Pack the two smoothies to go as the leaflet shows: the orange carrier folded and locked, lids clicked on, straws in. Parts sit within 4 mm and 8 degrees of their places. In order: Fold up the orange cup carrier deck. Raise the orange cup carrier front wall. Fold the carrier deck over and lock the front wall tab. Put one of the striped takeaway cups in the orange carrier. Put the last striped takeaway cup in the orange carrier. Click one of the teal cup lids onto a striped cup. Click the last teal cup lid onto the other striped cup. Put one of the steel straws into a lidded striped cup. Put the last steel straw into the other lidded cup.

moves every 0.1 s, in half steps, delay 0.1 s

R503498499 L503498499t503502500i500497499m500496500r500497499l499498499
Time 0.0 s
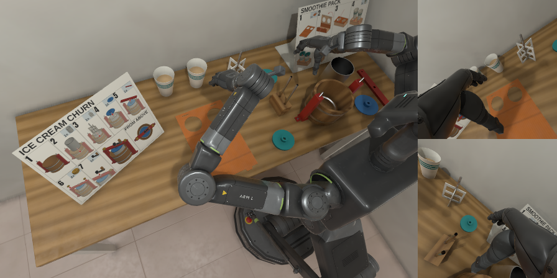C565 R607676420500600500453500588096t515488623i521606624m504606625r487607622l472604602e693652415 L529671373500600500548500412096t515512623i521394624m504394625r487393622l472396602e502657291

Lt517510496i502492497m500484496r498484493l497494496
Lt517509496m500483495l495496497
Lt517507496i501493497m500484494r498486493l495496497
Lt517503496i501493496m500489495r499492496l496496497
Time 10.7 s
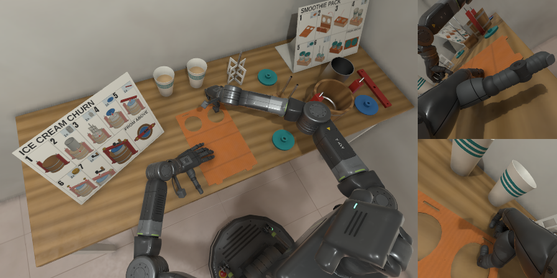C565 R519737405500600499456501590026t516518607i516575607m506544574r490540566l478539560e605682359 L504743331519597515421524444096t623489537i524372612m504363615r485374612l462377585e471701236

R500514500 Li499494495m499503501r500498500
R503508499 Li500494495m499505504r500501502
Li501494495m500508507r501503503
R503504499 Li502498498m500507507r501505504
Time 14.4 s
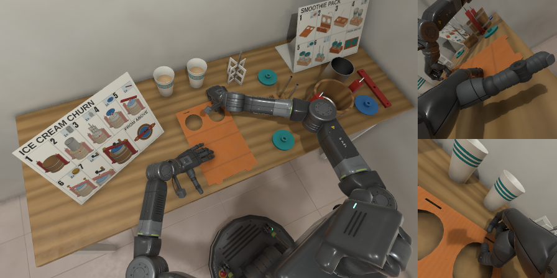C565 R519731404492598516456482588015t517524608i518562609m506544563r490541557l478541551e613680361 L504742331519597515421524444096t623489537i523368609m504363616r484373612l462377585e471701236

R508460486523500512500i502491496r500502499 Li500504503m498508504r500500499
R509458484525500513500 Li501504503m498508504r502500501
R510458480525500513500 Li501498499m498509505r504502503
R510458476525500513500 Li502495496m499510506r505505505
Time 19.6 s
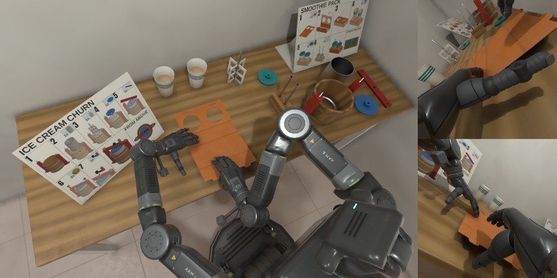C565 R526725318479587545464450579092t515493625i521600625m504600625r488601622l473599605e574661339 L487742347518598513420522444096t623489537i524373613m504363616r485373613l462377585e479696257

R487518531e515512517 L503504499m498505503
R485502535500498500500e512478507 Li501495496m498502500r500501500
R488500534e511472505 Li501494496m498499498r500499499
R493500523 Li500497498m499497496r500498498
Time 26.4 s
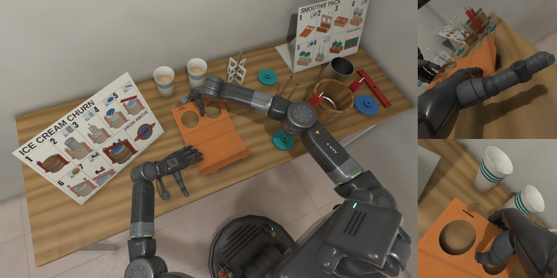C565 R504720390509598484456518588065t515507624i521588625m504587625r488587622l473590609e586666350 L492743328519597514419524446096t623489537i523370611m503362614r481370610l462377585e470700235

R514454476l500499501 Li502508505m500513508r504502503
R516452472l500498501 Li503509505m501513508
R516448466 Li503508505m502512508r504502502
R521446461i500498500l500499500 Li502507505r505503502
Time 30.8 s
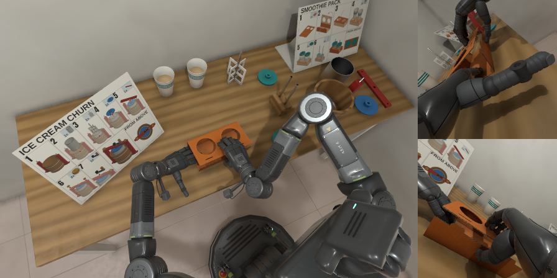C565 R530721339475583549462445574053t515513625i521581625m504581625r488579622l472581609e590652349 L492743328519597514419524446096t623489537i524370610m503362614r480369608l462377585e470701235

R503496499504500502500t500506499m500496499r500497500l500497500 Lm501515509r505504504
Rt500507500i500497500r500497500l500497500
Ri500496500m500497500r500497500l500497500 Lm502515509r503502502
Rt500507500m500497500r500497500 Lr504503503
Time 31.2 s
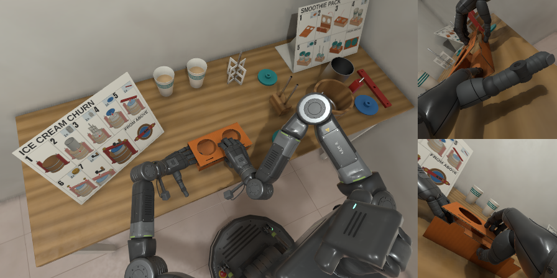C565 R530721339475582551463443573047t515516625i521578625m504578625r488575622l473577609e590652349 L492743328519597514419524446096t623489537i524370611m504363615r484372612l462377585e470701235

Rt500507499i500496500m500496500r500497500l500497500 Lr505504503
Rt500507499m500496500r500497500 Li500502501m502515509r504505503
R503498499t500507499i500497500r500497500l500497500 Lm501515508
Ri500497499m500497500l500497500 Lm500515508r501505502
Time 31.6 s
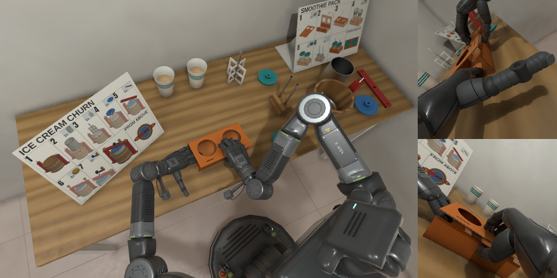C565 R530721339475582551463443573040t515519624i521574625m504574625r488571622l473574609e590652349 L492742328520597514419524446096t623489537i524372612m505364616r487373613l462377585e470701235

R500500500502500501500m500497500r500498500 Li499502502m499515508r499504501
R500504500506500502500t500506500i500497500r500498500l500498500 Lm498514508r498503501
R503508499510500506500 Li500501501m498513507r497501500
R503508499510500506500t501505499r500498500l500498500 Lr497500500
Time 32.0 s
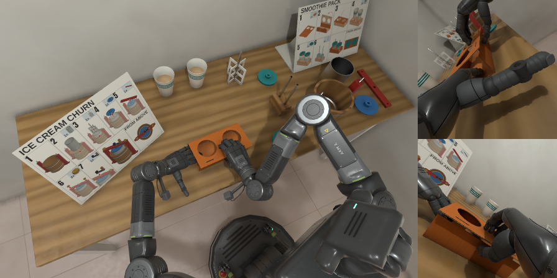C565 R530721339473580554464440571033t515523624i521571625m504572625r488569622l473571609e588653348 L492742328520597514419524446096t623489537i523372612m503364616r485374612l462377585e470701235

R501506498509500504500t501505499i500497500m500497500r500497500l500497500 Li501499499m500512507r498499500
R500506500507500503500 Li502496496m501512507r499501502
R502506501505500504500m500497500r500499500 Li503494495m502512507r501503503
R502508501506500502500t501501500i500499499 Li504494496m503513508r503503503
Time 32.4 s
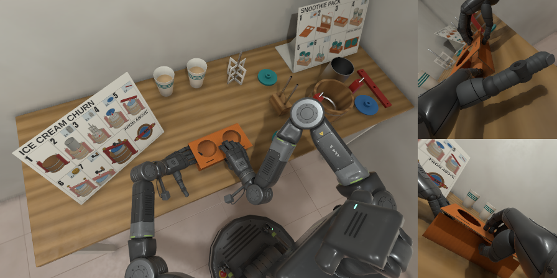C565 R530722339470576558466435567032t515525624i521571625m504572626r488568622l473568609e585655347 L492743328520597514419524446096t623489537i524371611m503363616r484373613l462377585e470701235

R502508501506500502500i500499500m500498500 Li503494495r504502502
R501508503506500502500t501499501i500499500 Li499502502m503513508r505502502
R501508503506500502500i500499500 Li497505504m502514508r504503501
R501508503506500502500t501498501r500499500 Lm502513507r503499498
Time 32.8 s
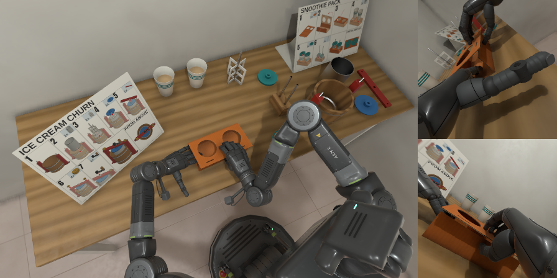C565 R530722339469572562467431564032t515526624i521572626m504573626r488569622l473568609e583656346 L491743328519597514419524446096t623489537i525369610m505363616r487372613l462377585e470701235

R501508503m500498499 Li499503502m500512507r501496496
R501508503t500498500i500499500 Lm499512507r499497496
R501508503500500500500t500497500 Li500502502r497500499
Rr500498499 Li500503503m499513507r497503502
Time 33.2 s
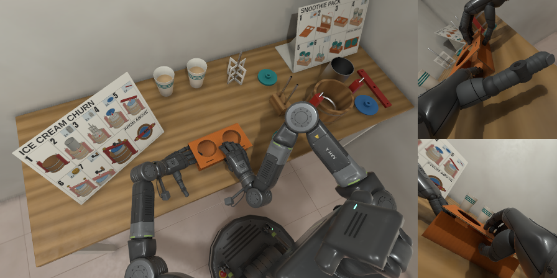C565 R530723339468571563468429563033t515525624i521573626m504573626r488569622l473568609e582657345 L492743328519597514419524446096t623489537i524371611m504362615r486370609l462377585e470701235

Li500504503r499503503
Ri500499500r500499499 Li500505504m500513507
R501504503 Li501502502m501514508
R502500501 Li502498498
R502500501494500498500r500501500 Li502495496m502513508r500501501
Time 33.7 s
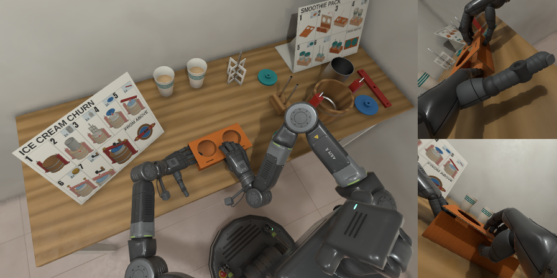C565 R530723339468570563468429563035t515523624i521573626m504573625r488569622l473568609e582657345 L492743328520597514419524446096t623489537i524372612m504364616r485372612l462377585e470701235

R501500503493500497500 Li502494495m502513508r500501502
R501500503493500497500 Lm502513508r500502502
R502500501493500497500 Li500498498m502514508r500503502
R502500501493500497500 Li499501501r500504502
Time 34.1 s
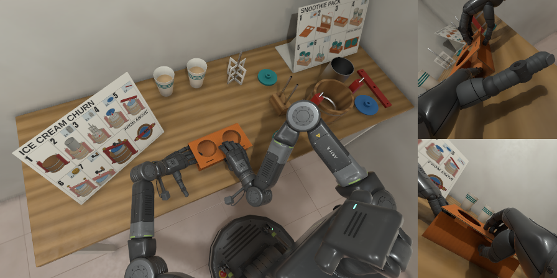C565 R530722339469573561466432565035t515523624i521572626m504573625r488570622l473568609e584655346 L492743328520597514419524446096t623489537i525369610m504363615r485372613l462377585e470701235

R502500501493500497500 Li499502501m502515508
R502500501493500497500t500497501i500502500m500501500r500504500l500508500 Li499501501m501515508r499504501
R502500501491500496500 Li499502501m501515508r499503501
R502500501492500494500t500498500
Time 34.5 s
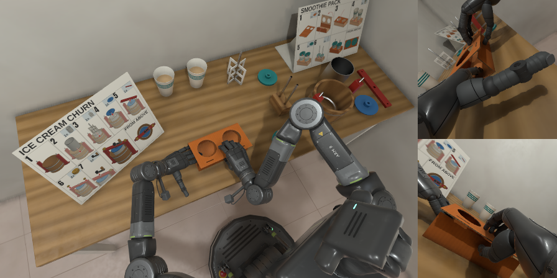C565 R530722339471577557465436568037t515521624i521573626m504574625r488572622l473573609e586654347 L492743328520597514419524446096t623489537i524371611m504364616r485373612l462377585e470701235

R501498503493500495500 Lm500514508r499501501
R500498500494500498500 Li500501501
R502498501493500497500 Li500503503r500500501
R502498501493500497500 Li500505504m501513508
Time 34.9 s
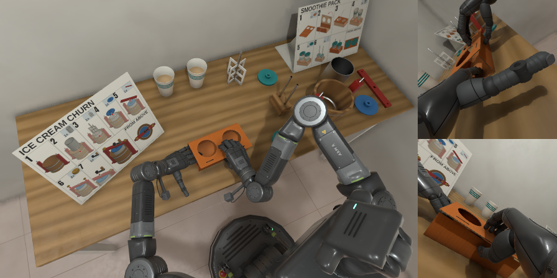C565 R530722339473580553463440571039t515520624i521574626m504574625r488574622l473576609e588653348 L492743328520597514419524446096t623489537i524371612m504364616r485373612l462377585e470701235

R501498503493500497500 Lr501500501
R502498501493500497500m500499500 Li501504503r501501501
R500498500494500498500i500499500 Li501501501m502513507r502501501
R500498500494500498500 Li501497498r501501500
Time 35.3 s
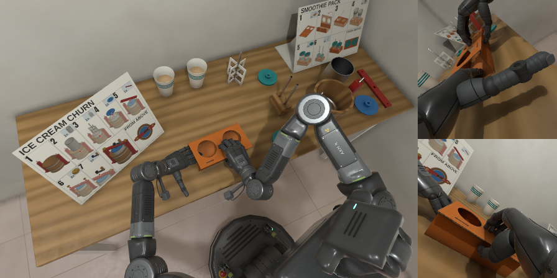C565 R530722339475583549462445574039t515520624i521574626m504574625r488574622l473576609e590652349 L492742328520597514419524446096t623489537i524373613m504364616r485372613l462377585e470701235

R502496501493500497500 Li501494495m501511506r501501499
R502496501493500497500 Lm501511506r500499498l498500500
R502498501493500497500 Li500495496r499500499l496501501
R502498501494500498500 Li499500500m500512507l495502501
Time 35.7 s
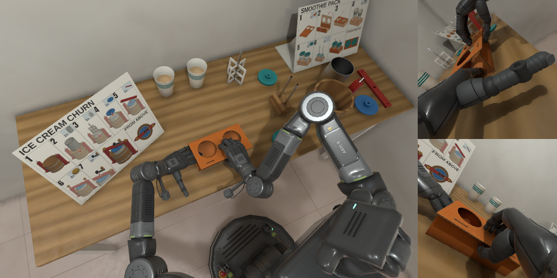C565 R530721339477586545461449577039t515520624i521573626m504574625r488574622l473576609e592651350 L492743328519597514419524446096t623489537i525369610m504363615r486372611l462376585e470701235

R502498501494500498500 Li499503502m501513507r498502502l494502501
Lm501514508r500501502l493501499
R502500501496500498500 Li500503502m503515508l494502500
Rm499498500 Li500502502m504514508r502501502l495501500
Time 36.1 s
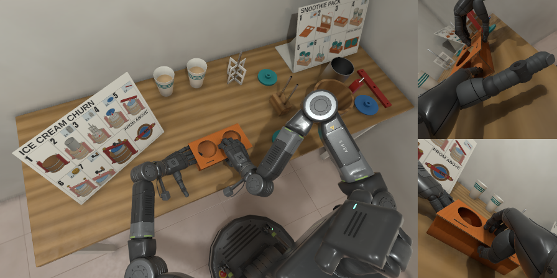C565 R530721339478588542460452578039t515520624i521573626m504575625r488574622l473576609e593650351 L492743328519597514419524447096t623489537i524371611m503363615r484372612l459377585e470701235

Li500503503m505513508r502502502l497501501
Li500505504m506511508r503502501l498501502
R502502501 Lm507511507r503501499l500502503
Rm500497500 Li500505504r502498497l500501502
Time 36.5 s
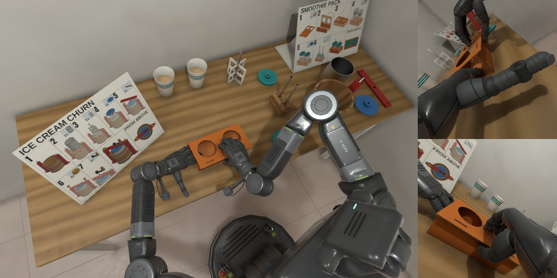C565 R530721339479588542460453579039t515520624i521573626m503574626r488574622l473576609e593650351 L492742328519597515419524447096t623489537i524372612m504363616r486372613l460378586e470701235

R502502501m501497499 Li499502501r500499497l501500500
R503504499 Li498499499m505511506r498500499l499499498
R501506498 Li497498498m503510505r498501501l498497495
R501508498 Li497500499m502510505r499501502l497497496
